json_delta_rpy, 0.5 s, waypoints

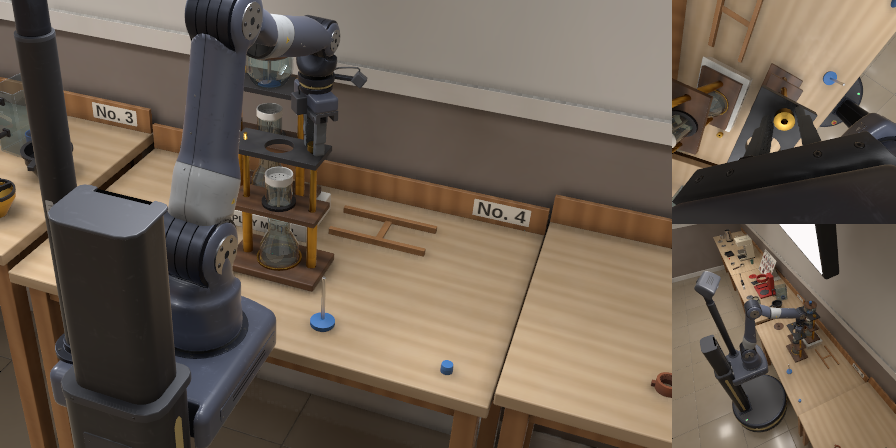R 475 -42 1057, 0 0 -100, -71 -71 0, 35. Base. Camera -970 -592 1878, 79 27 -55, 35 -94 4

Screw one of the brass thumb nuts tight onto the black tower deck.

{"arm": {"position": {"x": -0.2, "y": -0.2, "z": 0.0}, "rotation": {"roll": 0.3, "pitch": -0.1, "yaw": 5.1}, "grip": 0.00}, "base": {"forward": 0.0, "left": -0.3, "turn_left": 0.0}}
